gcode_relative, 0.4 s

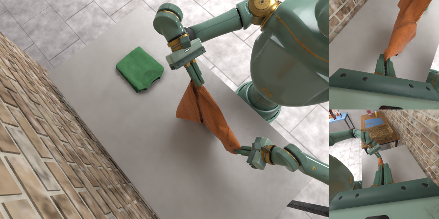R 478 -169 1319, 16 83 -53, 99 -13 8, 3. L 476 84 1050, 31 -57 -76, -94 -31 -15, 4. Base. Camera 729 3 1979, -16 -26 -95, -74 67 -6

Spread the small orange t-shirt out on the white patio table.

T1 G91 G1 X8.7 Y-18.9 Z-17.3 A-1.0 B-2.2 C-0.2 S5.0
T2 G91 G1 X12.7 Y24.3 Z41.4 A7.8 B-1.0 C-1.4 S1.4
